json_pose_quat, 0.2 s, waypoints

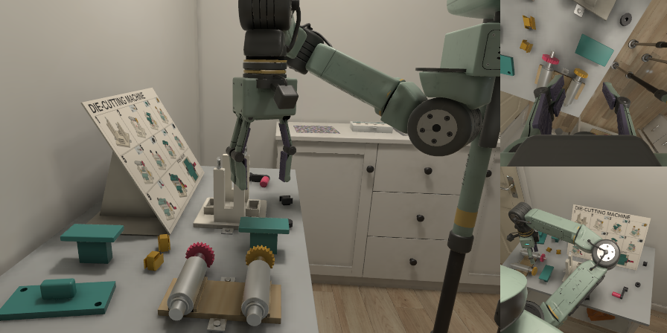R 542 227 951, 0 0 -100, -83 -56 0, 66. Base. Camera 444 753 1118, 21 -94 -28, -97 -22 2
{"arm": {"position": [0.542, 0.227, 0.951], "rotation": [0.003, 0.882, -0.471, 0.000], "gripper": 0.066}, "base": [0.000, 0.000, 0.000]}

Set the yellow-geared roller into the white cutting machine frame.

{"arm": {"position": [0.533, 0.266, 0.921], "rotation": [0.000, 0.830, -0.557, -0.001]}}
